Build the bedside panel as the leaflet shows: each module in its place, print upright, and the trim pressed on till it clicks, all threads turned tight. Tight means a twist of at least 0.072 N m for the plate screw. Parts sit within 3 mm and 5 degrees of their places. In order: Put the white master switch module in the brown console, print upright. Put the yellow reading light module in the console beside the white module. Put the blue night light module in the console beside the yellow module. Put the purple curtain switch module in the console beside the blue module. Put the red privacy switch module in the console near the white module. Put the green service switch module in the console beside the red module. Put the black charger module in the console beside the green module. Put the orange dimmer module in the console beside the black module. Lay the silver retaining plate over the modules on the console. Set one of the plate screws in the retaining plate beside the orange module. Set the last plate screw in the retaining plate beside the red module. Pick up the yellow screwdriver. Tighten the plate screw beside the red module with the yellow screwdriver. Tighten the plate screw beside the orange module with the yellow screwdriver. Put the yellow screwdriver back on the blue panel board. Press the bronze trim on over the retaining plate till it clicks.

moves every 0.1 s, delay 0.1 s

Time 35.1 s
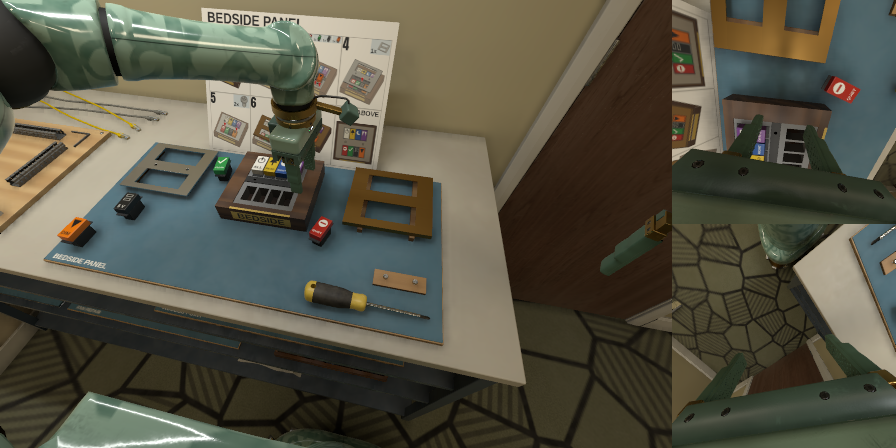C552 R595582284499600500419499559110e634528223 L487600347501600500464500407057e422527316 E512552

L516505457499511500503
L512503467499508500500
L508502480500505500500
L503501491
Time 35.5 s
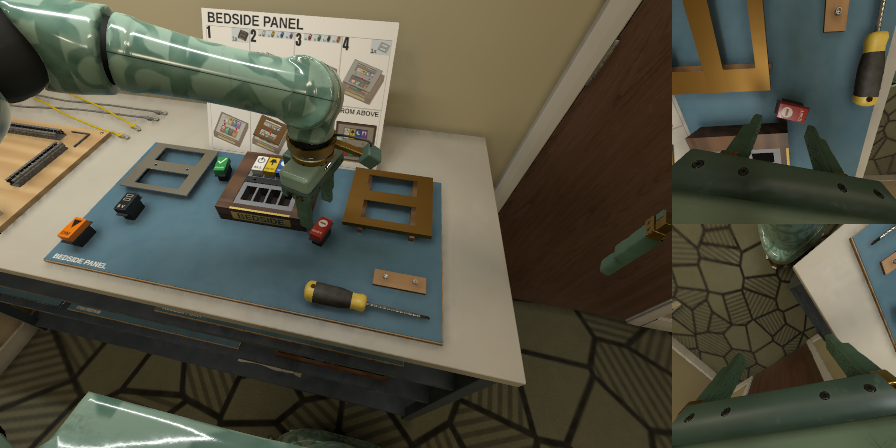C552 R595582284499600500419499559110e634528223 L492601332501600500452501413060e424526316 E512552

hold
hold
L499508500499500499500
L499517500
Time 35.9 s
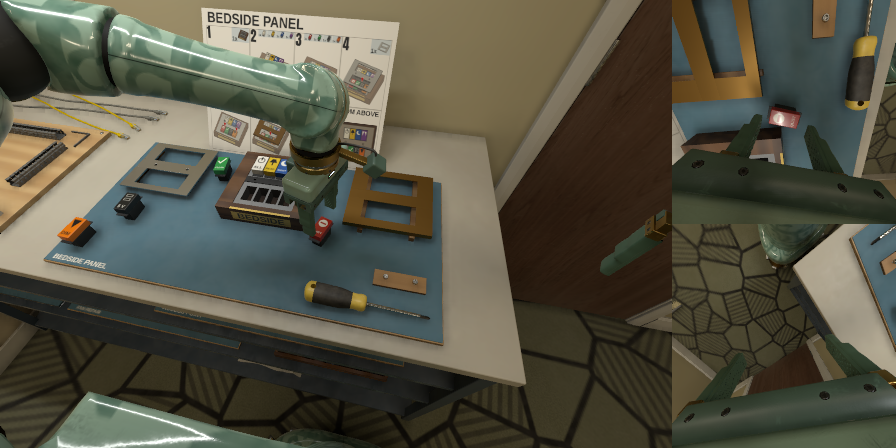C552 R595582284499600500419499559110e634528223 L493602330501600500450501413060e424526316 E512552

L499520500
L500516499
L500509499
L500503499500499500500
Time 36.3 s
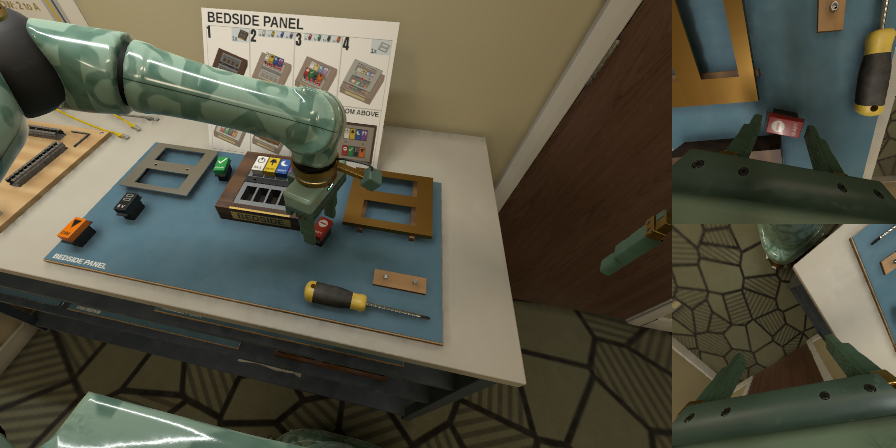C552 R595582284499600500419499559110e634528223 L493610330501600499450500413060e424532317 E512552

hold
hold
L500499500500500500479
hold
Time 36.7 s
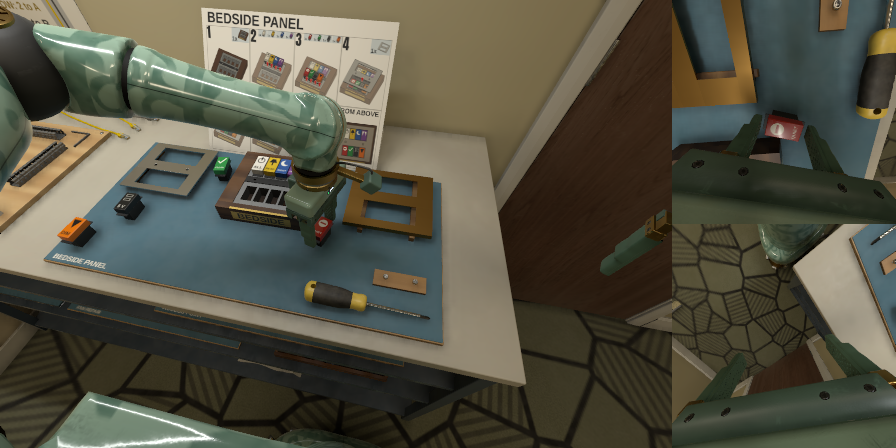C552 R595582284499600500419499559110e634528223 L493610330501600499451500413060e425532317 E512552

hold
L500499500500500500492
L500497499
L500487499500500500492
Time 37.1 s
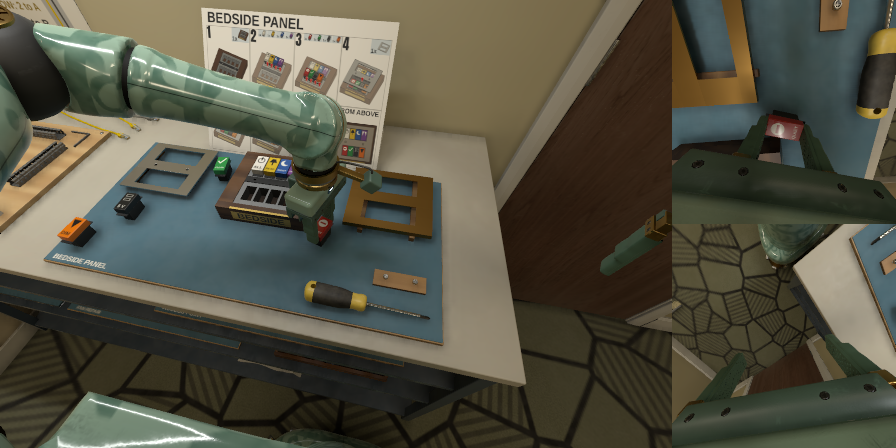C552 R595582284499600500419499559110e634528223 L493610330501600499451500413044e425531317 E512552

L499475500
L495465503500499500500
L488463506500497500500
L475474514500494500500
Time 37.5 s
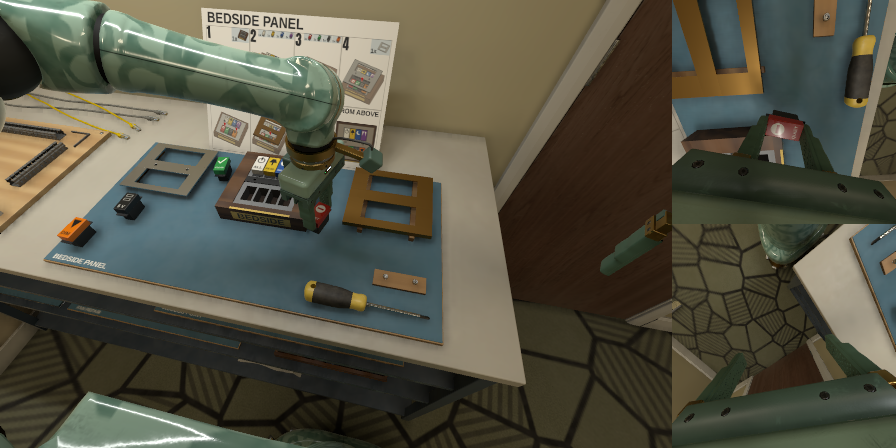C552 R595582284499600500419499559110e634528223 L490597331502600500452500412044e421523315 E512552

L461489522500491500500
L454498526500489500500
L453501527500488501500
L455502526500488501500
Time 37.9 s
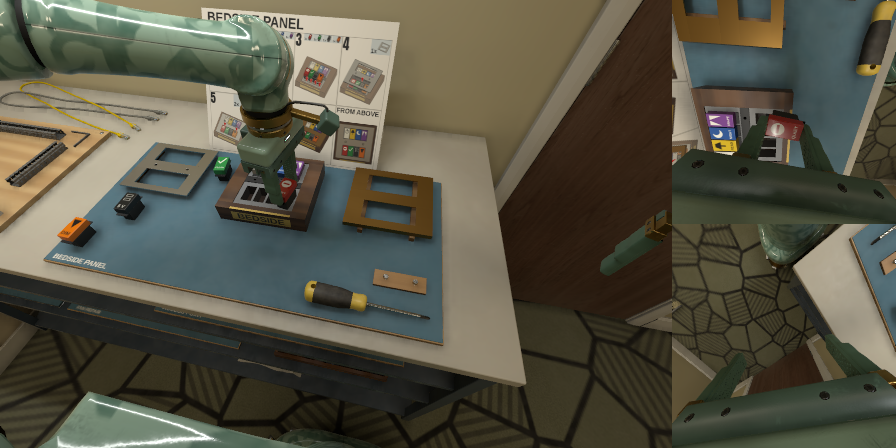C552 R595582284499600500419499559110e634528223 L472594342502600500467500406044e408523311 E512552

L457502524500490501500
L465501519500492501500
L476500513501494501500
L488500506
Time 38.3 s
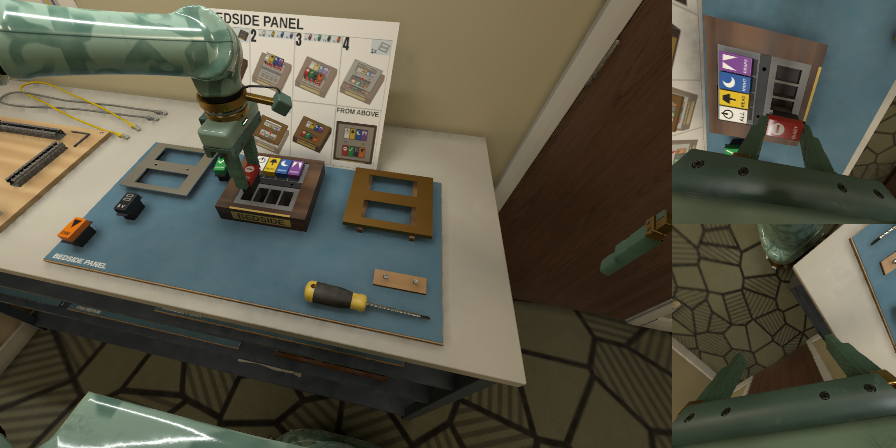C552 R595582284499600500419499559110e635528223 L458595350501600499478500402044e402525308 E512552

L496500502500499500500
hold
hold
hold
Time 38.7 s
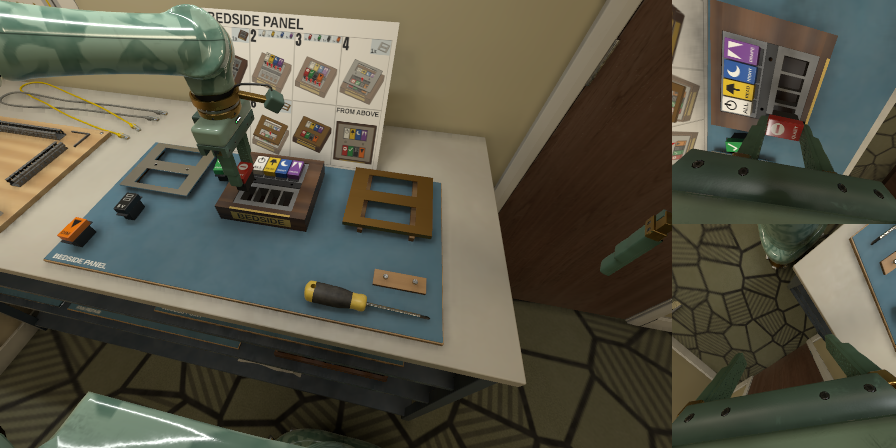C552 R595582284499600500419499559110e634528223 L456595351501600500480500402044e400525307 E512552

hold
L501499499
hold
hold
L500499499
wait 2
L499505500
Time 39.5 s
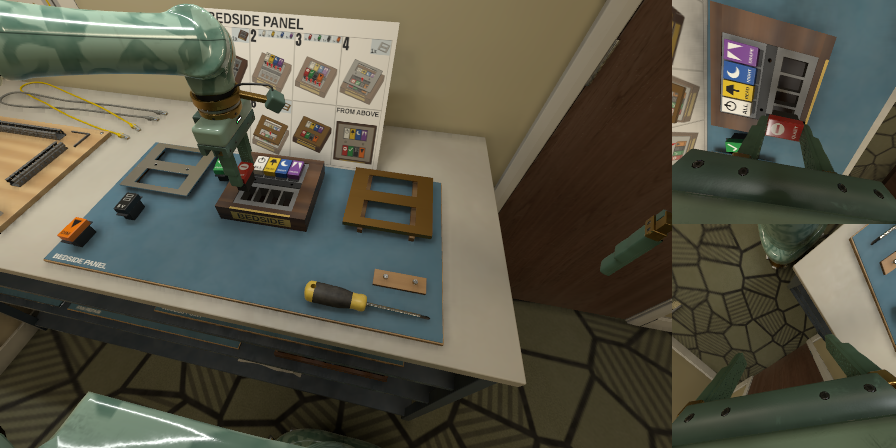C552 R595582284499600500419499559110e634528223 L457595351501600500480500402044e400525307 E512552

L498511501
L498513501501500500500
L499512501
L500512499
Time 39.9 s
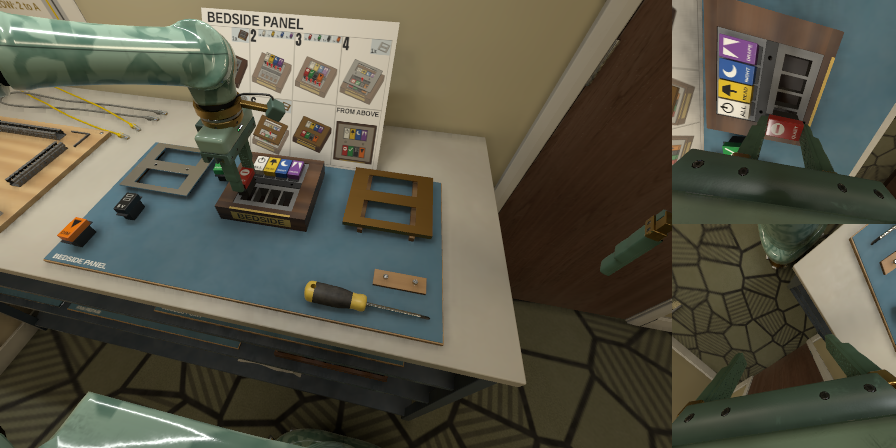C552 R595582284499600500419499559110e634528223 L456600352501600500480501402044e400528308 E512552

L500513499
L500513499
L500512500
L500507500
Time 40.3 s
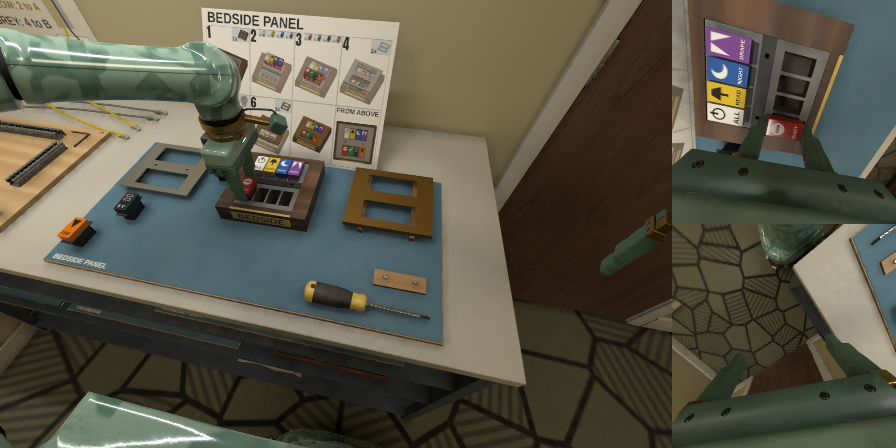C552 R595582284499600500419499559110e634528223 L456605352501600500480501402044e400530308 E512552

hold
hold
hold
L500500499500500500510
L500500499500500500508
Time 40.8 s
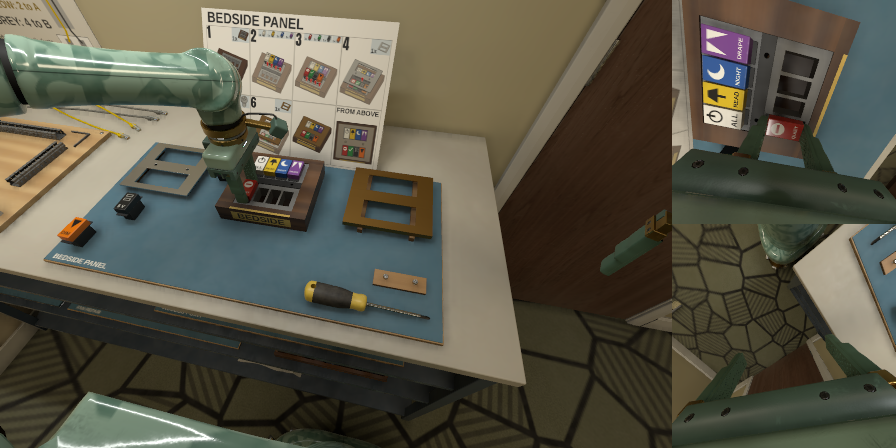C552 R595582284499600500419499559110e634528223 L456606352501600501480501402044e401531308 E512552

hold
L500499500
L500494500
L500485500
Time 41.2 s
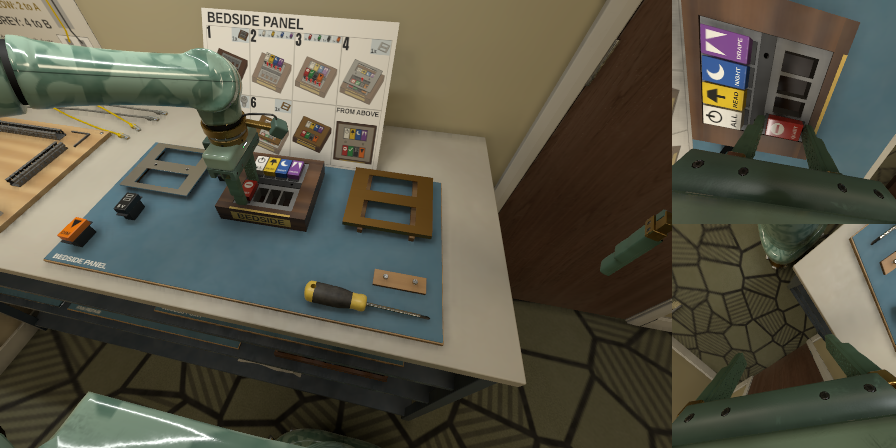C552 R595582284499600500419499559110e634528223 L456606352501600500480501402052e401531308 E512552

L495481505500499500500
L487483515500497500500
L479490525500495500505
L474499531500494500500
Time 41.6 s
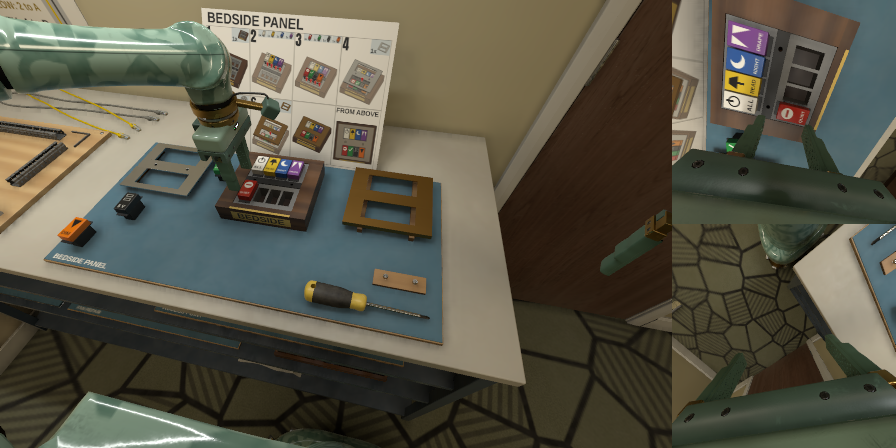C552 R595582284499600500419499559110e634528223 L453599356501600501483501401052e400528308 E512552

L472504532500494500505
L473505530500494501500
L477504526501495501500
L483502520501496500500
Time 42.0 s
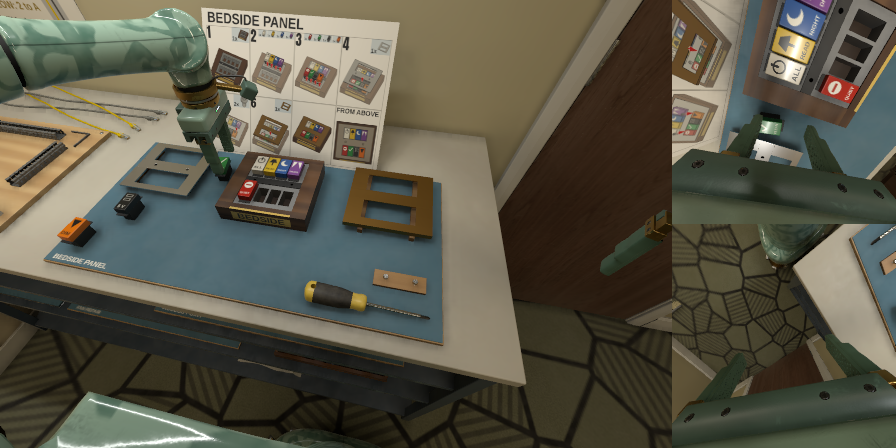C552 R595582284499600500419499559110e634528223 L441601370501600500492500400059e402531309 E512552

L489501512
hold
hold
hold
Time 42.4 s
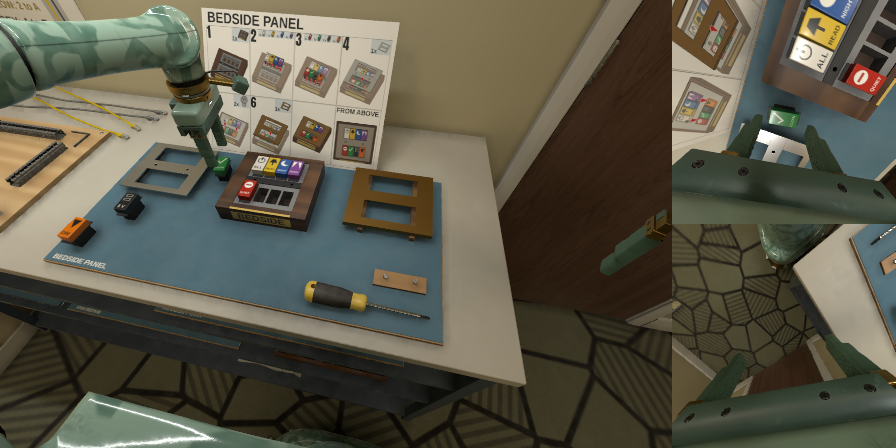C552 R595582284499600500419499559110e634528223 L438601374502600500494500400059e404533310 E512552

L499509500501498501500
L499518500
L500521500
L500516500500499500500
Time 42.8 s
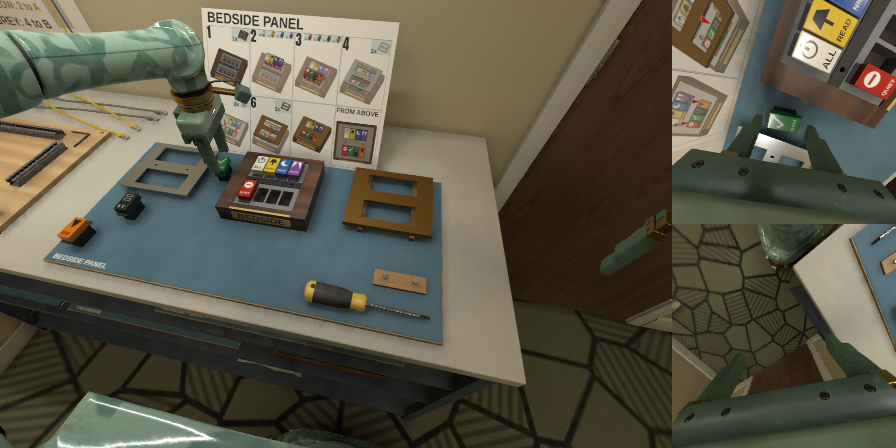C552 R595582284499600500419499559110e634528223 L437607374501600501496501400059e405536311 E512552

L500509499
hold
hold
L500500500500500500480
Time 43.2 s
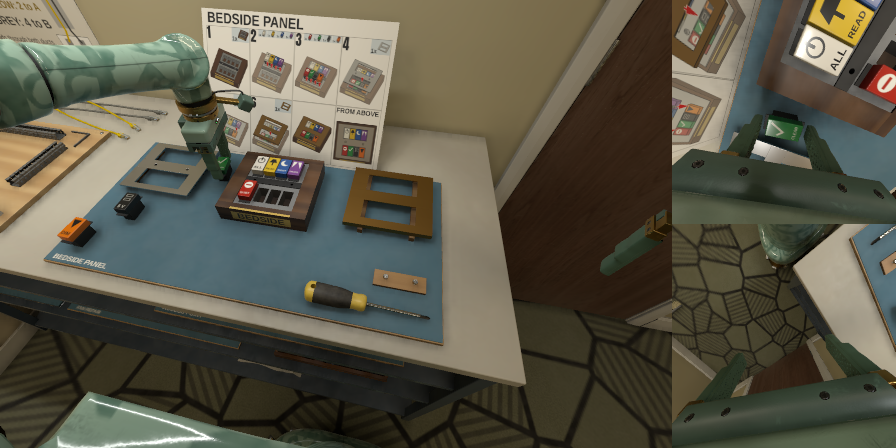C552 R595582284499600500419499559110e634528223 L437610374501600501497501400059e405537311 E512552

hold
hold
L499499499
L499497499
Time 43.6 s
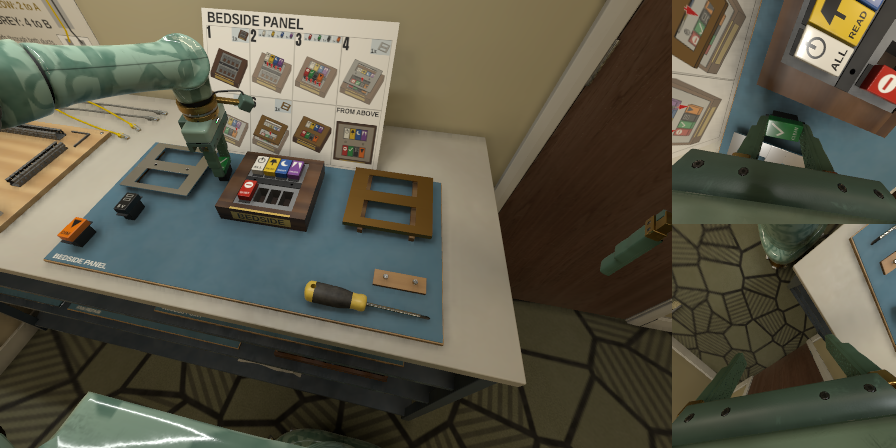C552 R595582284499600500419499559110e634528223 L437610374500600501497501400044e405537311 E512552

L500489499501500500492
L501479499
L502468499500500500500
L505464495499501500500e499478497
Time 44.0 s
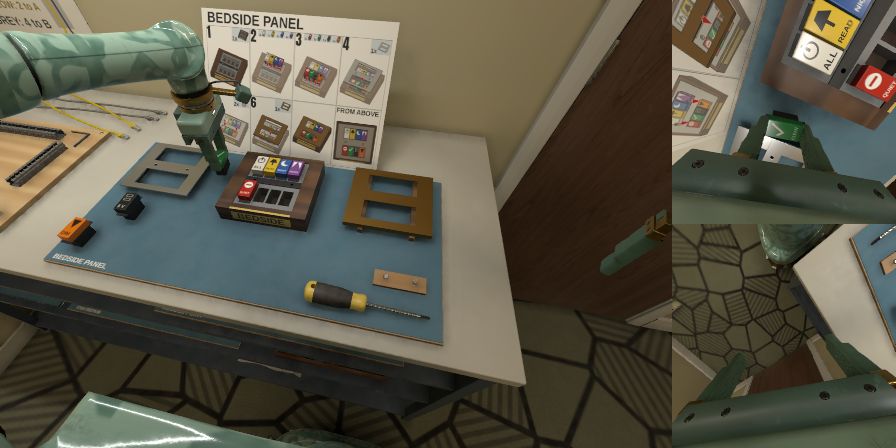C552 R595582284499600500419499559110e634528223 L438602374501600502497502400044e404533310 E512552

L515471485499503500500e497480496
L526483475499505500500
L533493469500506500500
L535500467500507500500
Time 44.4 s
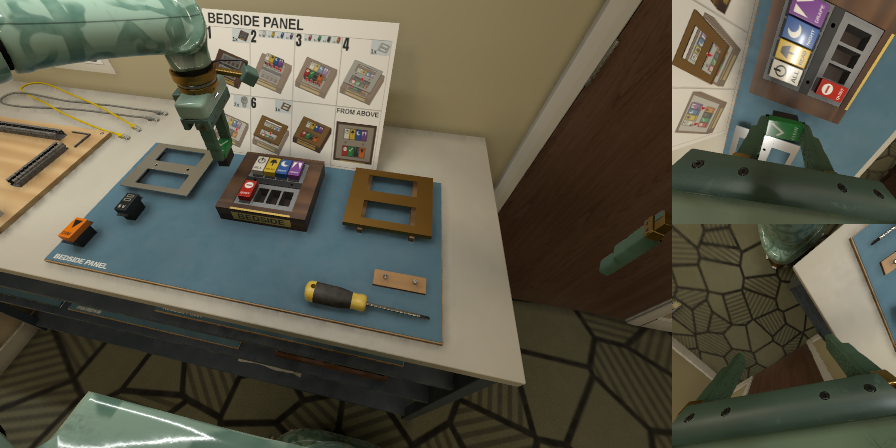C552 R595583284499600500419499559110e634528223 L447594365500600502491502400044e402527309 E512552

L535502468499507499500
L532502470499506499500
L526501476499505499500
L518501483499503499500
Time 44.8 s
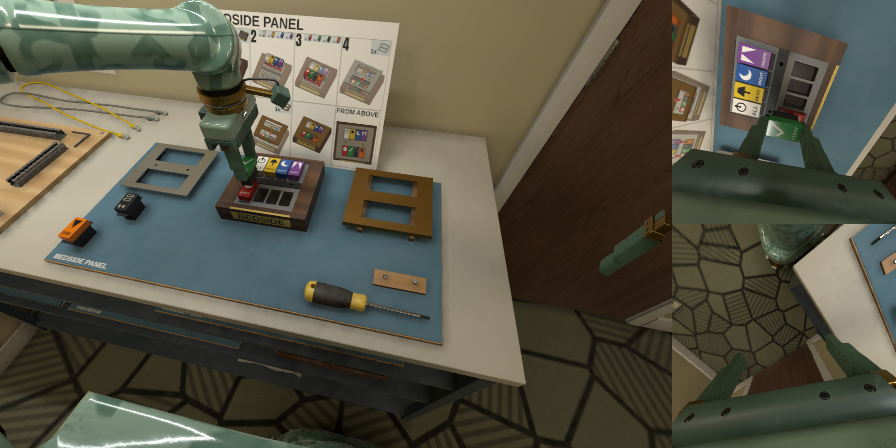C552 R595583284499600500419499559110e634528223 L460594352501600501481501402044e403525309 E512552

L509500491
L503500497500501500500
hold
hold
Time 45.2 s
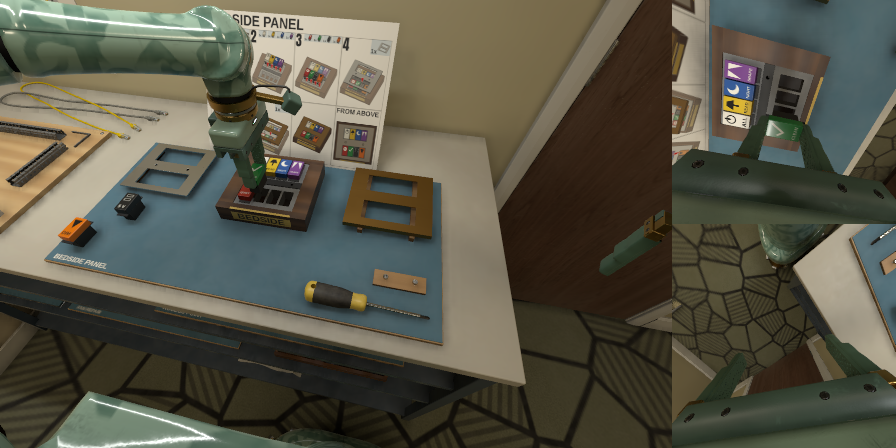C552 R595582284499600500419499559110e634528223 L463595350501600501480501402044e404525309 E512552

L500506500
L500512500500500501500
L500513500
L500512500
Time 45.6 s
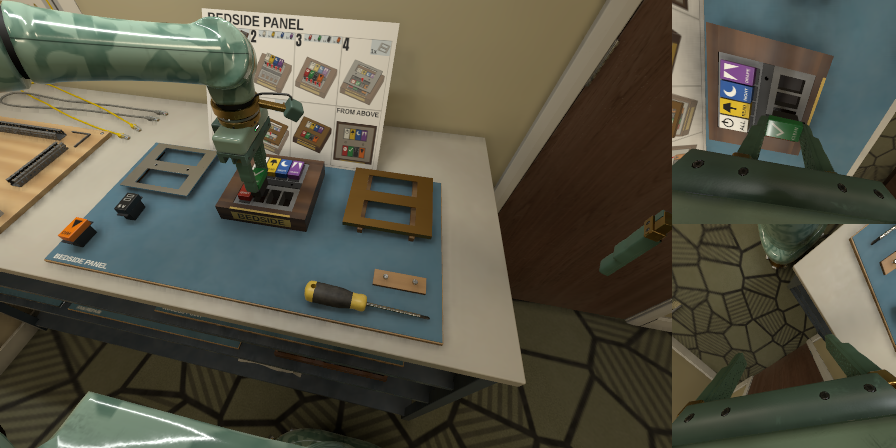C552 R595583284499600500419499559110e634528223 L463599350500600500480500402044e405527310 E512552

L499512500
L499513500
L500514499
L500513500
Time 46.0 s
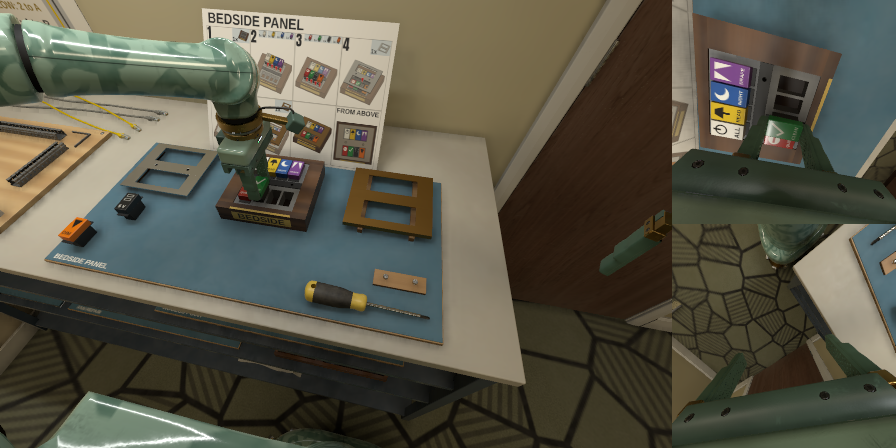C552 R595582284499600500419499559110e634528223 L463605350500600500480500402044e405530311 E512552

L500507499
L500502499
hold
hold
L501499500500500500510
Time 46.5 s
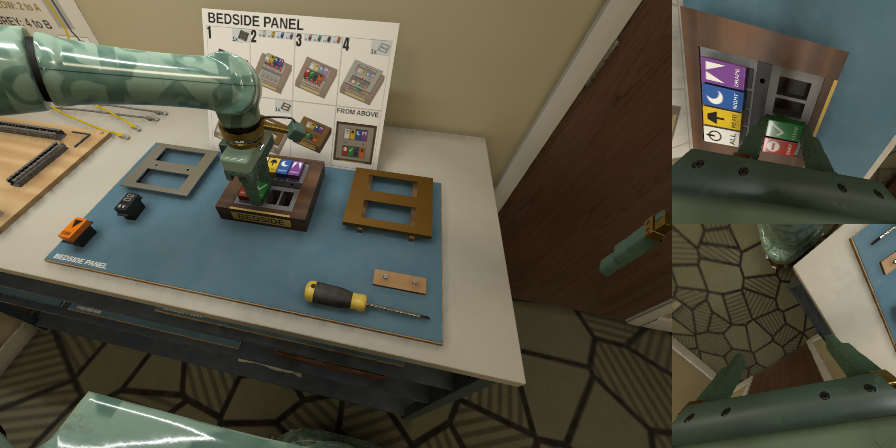C552 R595582284499600500419499559110e634528223 L463607350500600501480501402044e405531311 E512552

L501499500500500500508
hold
hold
L499494499
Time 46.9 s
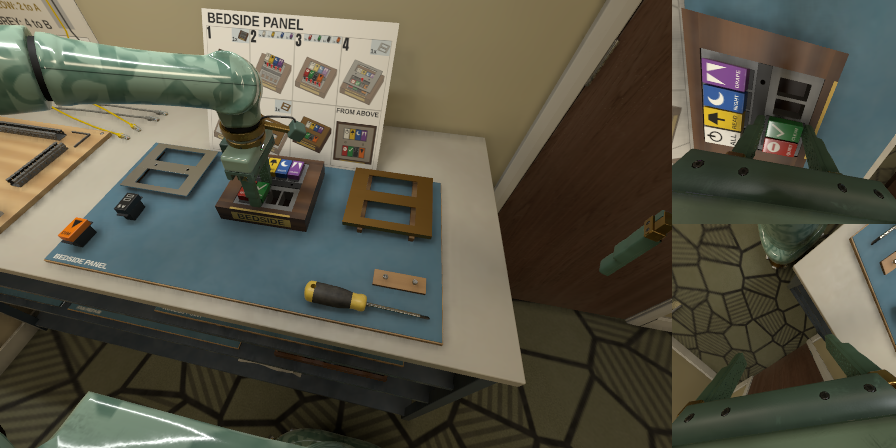C552 R595583284499600500419499559110e634528223 L463607351500600500480500402052e406531311 E512552

L499484499
L490479499
L475483498
L461490497500500500503
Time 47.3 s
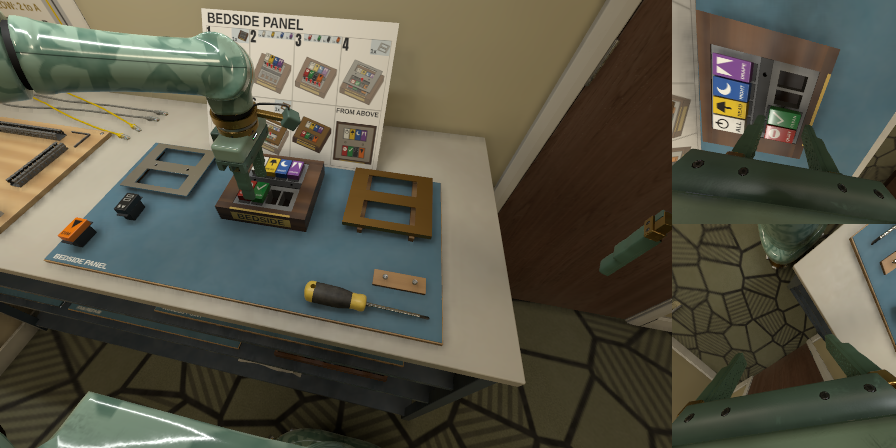C552 R595583284499600500419499559110e634528223 L460600350500600501480501402052e403528310 E512552

L454497496
L451502496499499500504
L451503497
L451502497500500500500
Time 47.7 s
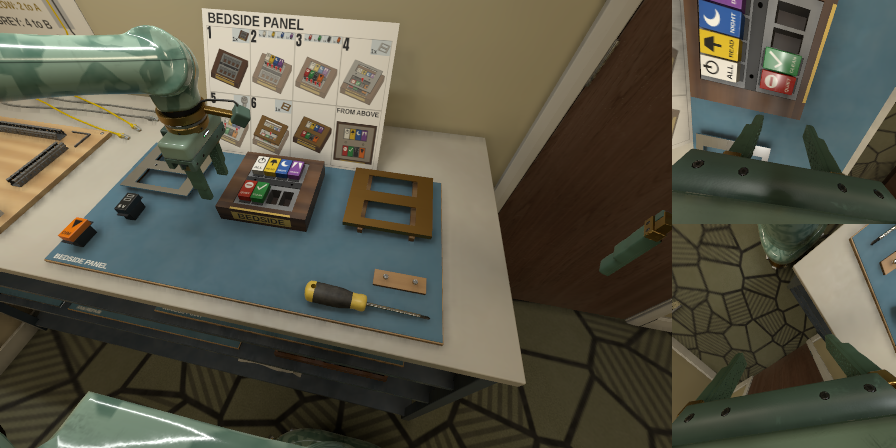C552 R595583284499600500419499559110e634528223 L440599349500600500481500402056e390529301 E512552

L451502496500500500500
L450502496
L450502496500499500503
L452502496
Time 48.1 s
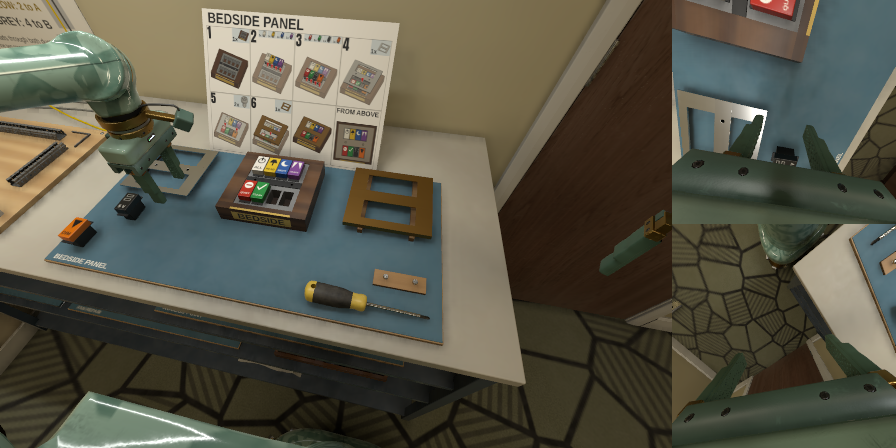C552 R595582284499600500419499559110e634528223 L416600348501600501481501402059e376533287 E512552

L454502496
L461502497
L470502498
L481501499
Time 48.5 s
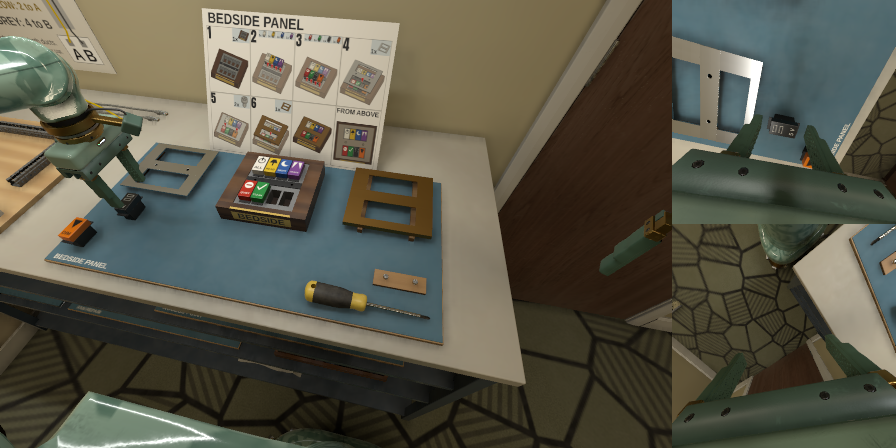C552 R595582284499600500419499559110e634528223 L400601347501600501481501402059e372535281 E512552

hold
hold
hold
hold
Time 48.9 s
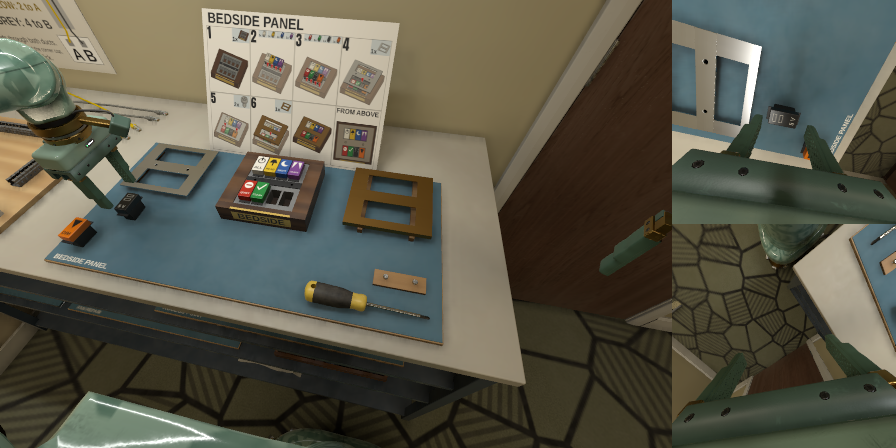C552 R595582284499600500419499559110e634528223 L397602347501600501481501402059e371536279 E512552

L500508500500499500500
L500516501500498500500
L500518501
L500515500
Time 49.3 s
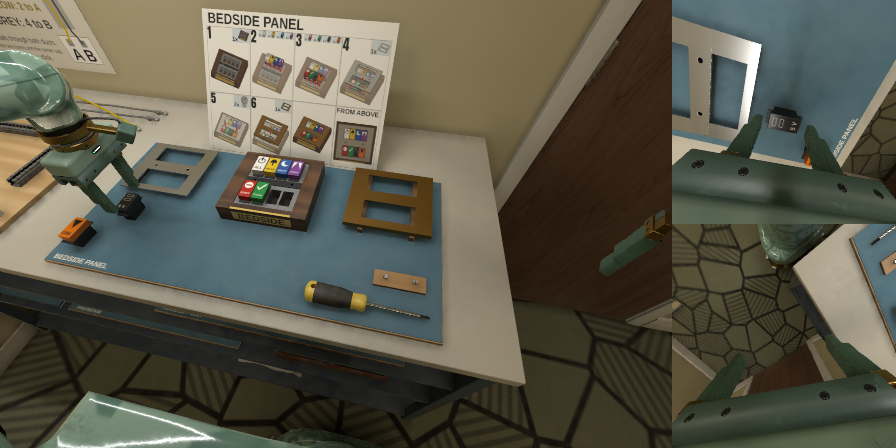C552 R595582284499600500419499559110e634528223 L397607347501600500483501401059e372537280 E512552

L499508499
hold
hold
L500500499500500500480
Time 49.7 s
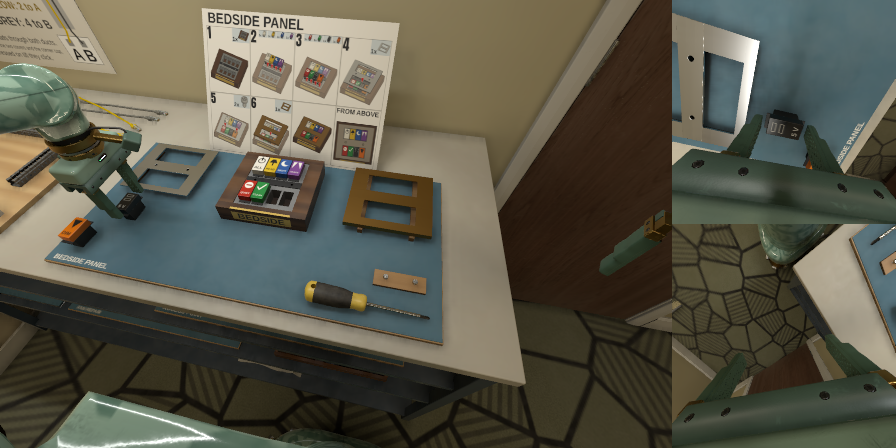C552 R595582284499600500419499559110e634528223 L397609347501600501483501401059e372538281 E512552

hold
hold
L500499500500500500491
L500498500
L500488500
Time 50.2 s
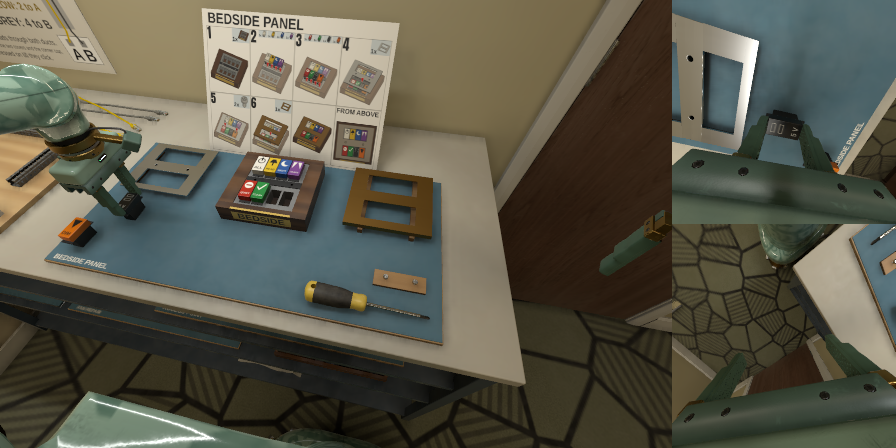C552 R595582284499600500419499559110e634528223 L397609347501600501483501401044e372538281 E512552

L501477500
L505467500e499489499
L512464500
L527473501
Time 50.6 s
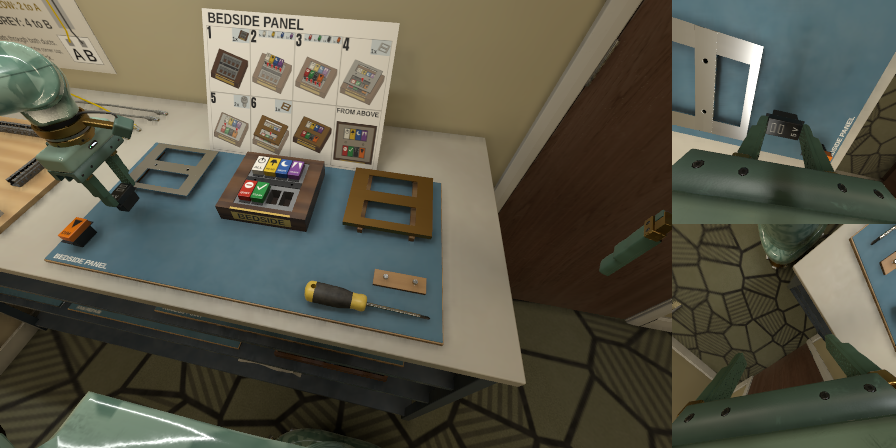C552 R595582284499600500419499559110e634528223 L398598347501600501483501401044e371534280 E512552

L542487501
L549497502
L551500502500501499500
L552500501
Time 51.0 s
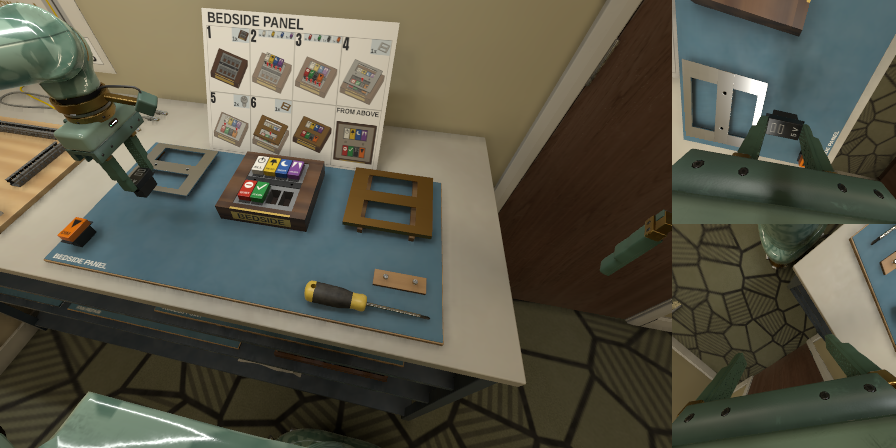C552 R595582284499600500419499559110e634528223 L416593348500600500483500401044e377530288 E512552

L551500501500501499500
L551501501500501500500
L551501501
L550500502501501500500e529490523
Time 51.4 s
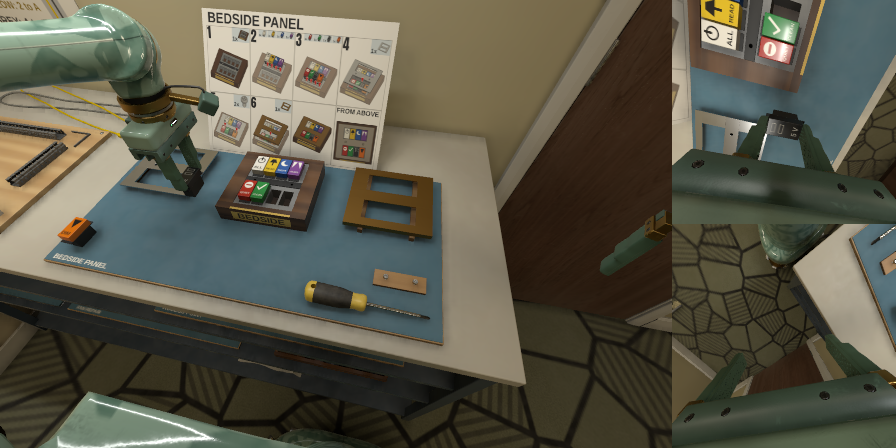C552 R595582284499600500419500559110e634528223 L438594348500600500482500402044e388527299 E512552

L550500502
L549500501500501499500
L546500501500501499500
L536500501
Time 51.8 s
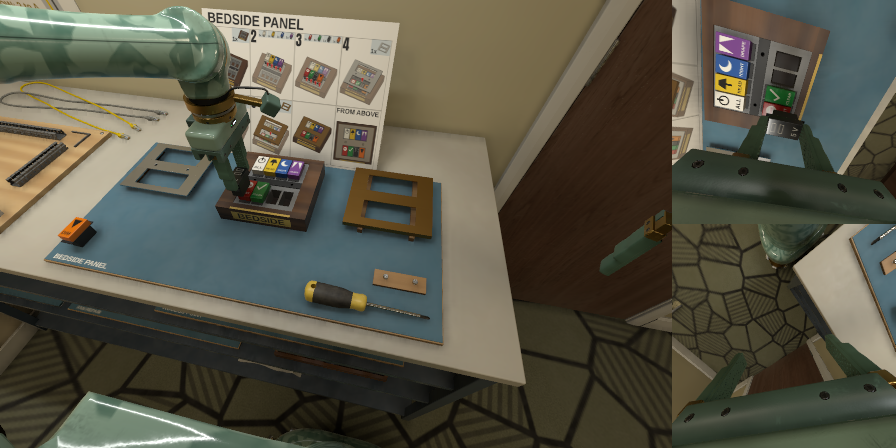C552 R595582284499600500419500559110e634528223 L460594349500600500480500402044e403525309 E512552

L525500500
L512499500
L503499500
hold
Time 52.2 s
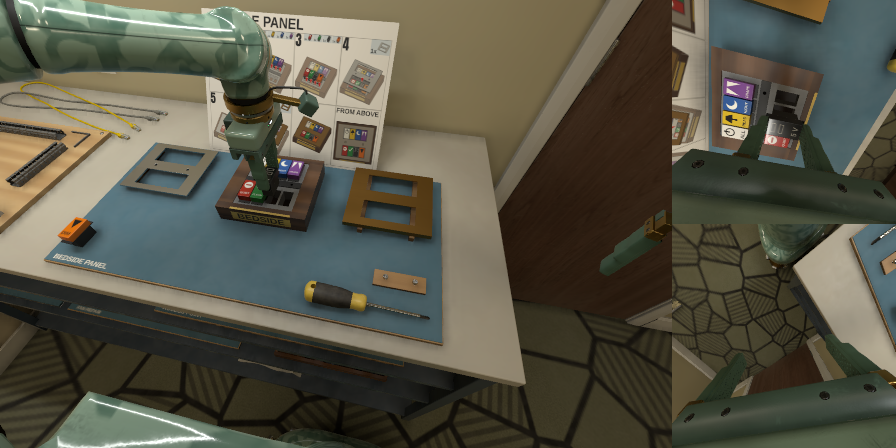C552 R595582284499600500419499559110e634528223 L469594349501600500480501402044e408524311 E512552

hold
hold
hold
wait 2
L499506500500501500500
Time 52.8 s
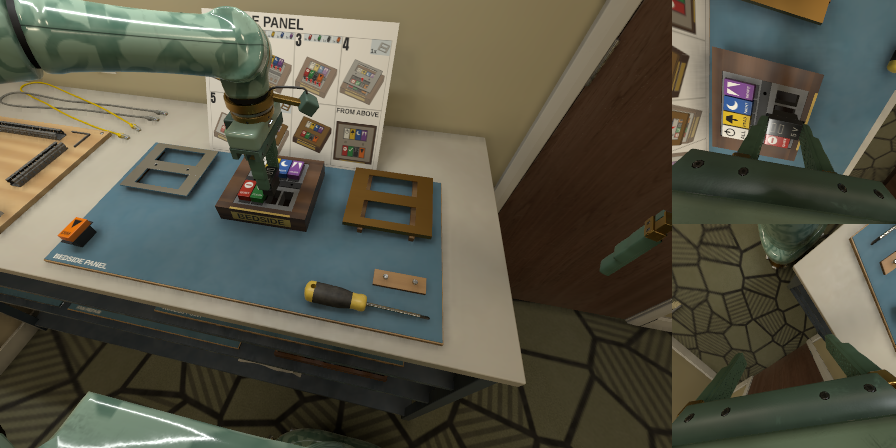C552 R595582284499600500419499559110e634528223 L469594349501600500480501402044e408524311 E512552

L499512501499501501500
L499513501
L500512500
L500512499
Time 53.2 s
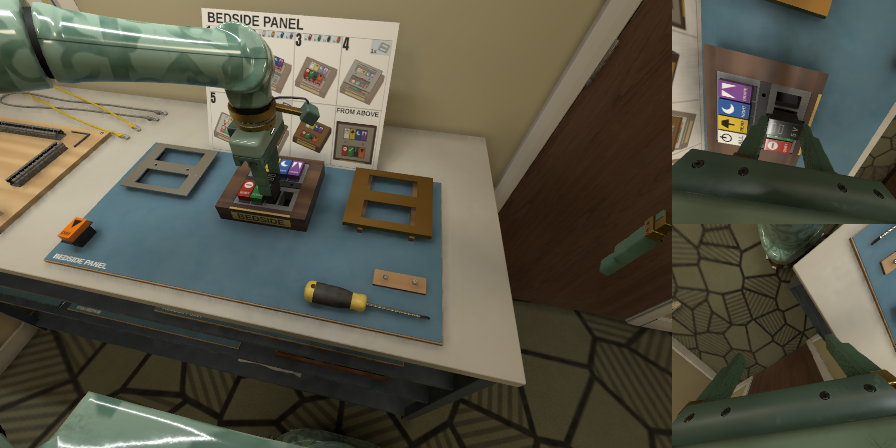C552 R595582284499600500419499559110e634528223 L469600349500600499479499402044e409527312 E512552

L500513499
L500514500
L500512500
L499507500
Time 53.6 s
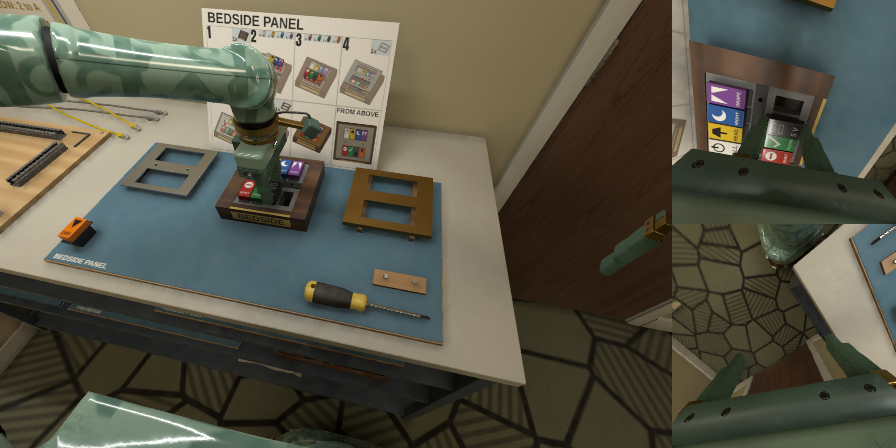C552 R595582284499600500419499559110e634528223 L469606349500600499479499402044e410530313 E512552

L500502500
L500502500500500500500
hold
L499502500500500500510
L499502500500500500508
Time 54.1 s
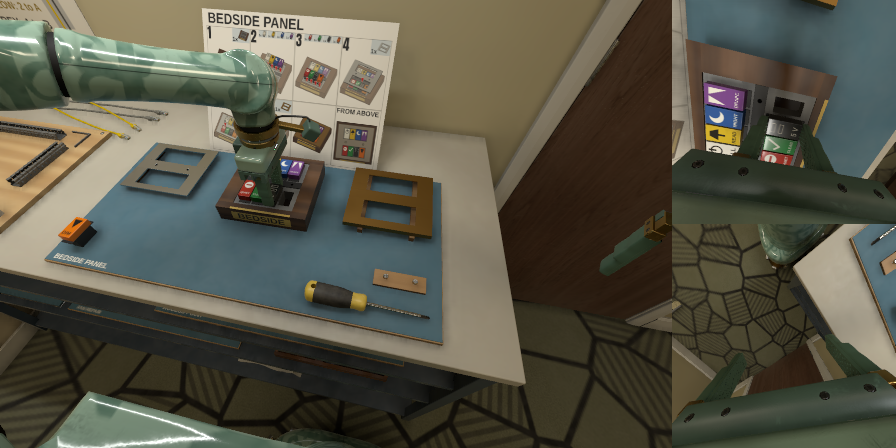C552 R595582284499600500419499559110e634528223 L469606349501600500479500402044e410530313 E512552

hold
hold
L500497499
L500488499
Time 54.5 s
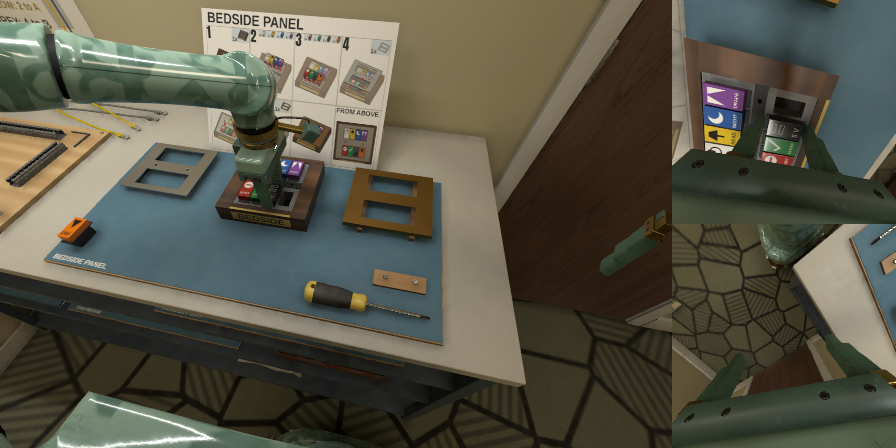C552 R595582284499600500419499559110e634528223 L469606349501600500479500402052e409531313 E512552

L497479499
L482479496
L465486492500501500503
L454494489
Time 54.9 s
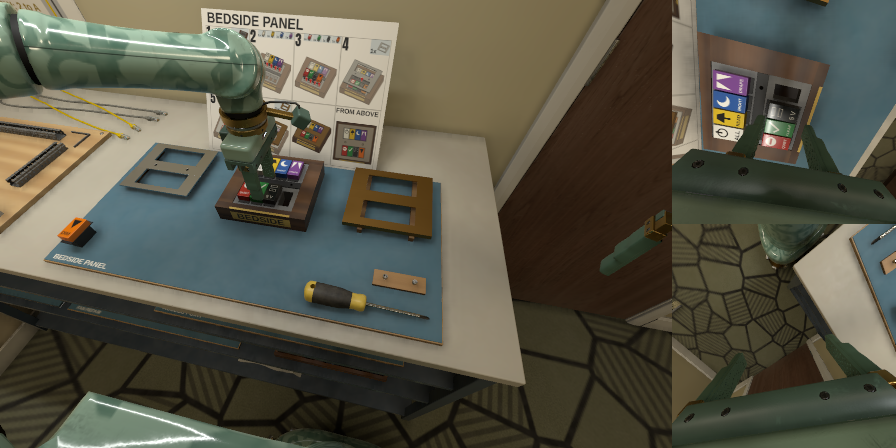C552 R595582284499600500419499559110e634528223 L461599348501600500479500402055e402527308 E512552

L451500489
L451502489
L450502489499501500500
L449502488
